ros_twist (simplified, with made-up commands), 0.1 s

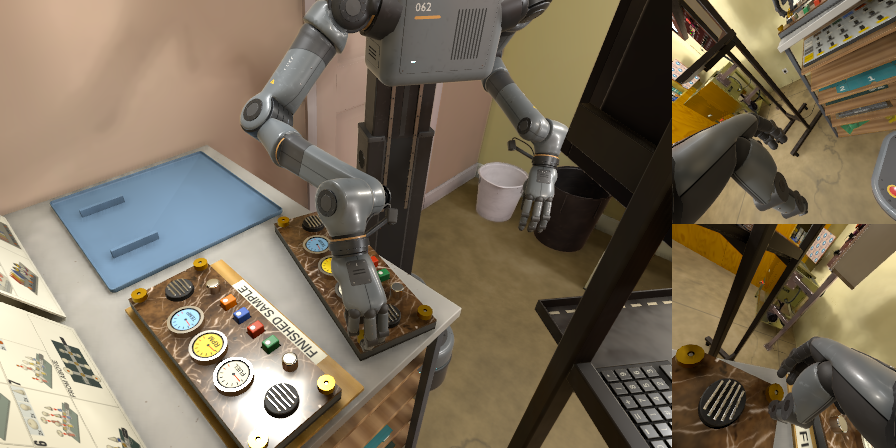R 601 -315 944, 1 -1 -100, 100 4 0, 34, tips 17 22 123, 26 72 125, 6 72 125, -13 40 66. L 252 250 842, 0 0 -100, -87 50 0, 80, tips 17 2 123, 28 -94 124, 6 -95 125, -17 -96 121. Base. Camera 1065 -492 1533, -77 20 -60, 24 97 1

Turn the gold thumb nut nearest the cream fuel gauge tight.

right_twist: {linear: {x: 0.001, y: 0.001, z: -0.040}, angular: {x: 0.00, y: 0.00, z: 0.00}}
right_gripper: {position: 0.024}
right_thumb: {thumb_x: 0.000, thumb_y: 0.000, thumb_z: 0.000}
right_index: {index_x: 0.000, index_y: 0.000, index_z: 0.000}
right_middle: {middle_x: 0.000, middle_y: 0.000, middle_z: 0.000}
right_ring: {ring_x: 0.000, ring_y: 0.000, ring_z: 0.000}
left_twist: {linear: {x: 0.000, y: 0.000, z: 0.000}, angular: {x: 0.00, y: 0.00, z: 0.00}}
left_gripper: {position: 0.080}
left_thumb: {thumb_x: 0.000, thumb_y: 0.000, thumb_z: 0.000}
left_index: {index_x: 0.000, index_y: 0.000, index_z: 0.000}
left_middle: {middle_x: 0.000, middle_y: 0.000, middle_z: 0.000}
left_ring: {ring_x: 0.000, ring_y: 0.000, ring_z: 0.000}
cmd_vel: {linear: {x: 0.000, y: 0.000}, angular: {z: 0.00}}
